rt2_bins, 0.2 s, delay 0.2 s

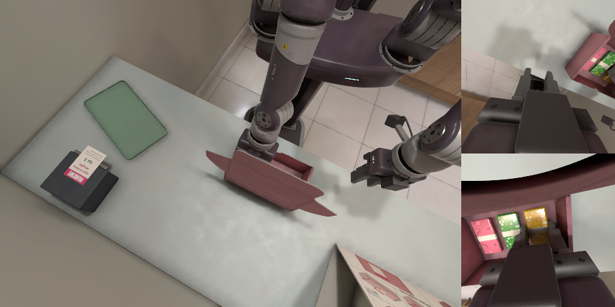R 443 -160 879, 25 -6 -97, -23 -97 0, 42. L 438 117 979, 0 0 -100, 3 -100 0, 30. Base. Camera 653 -204 1488, -36 -2 -93, -22 97 7

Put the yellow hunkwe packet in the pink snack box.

0 128 128 127 128 129 128 100 128 128 128 128 128 128 173 128 128 128
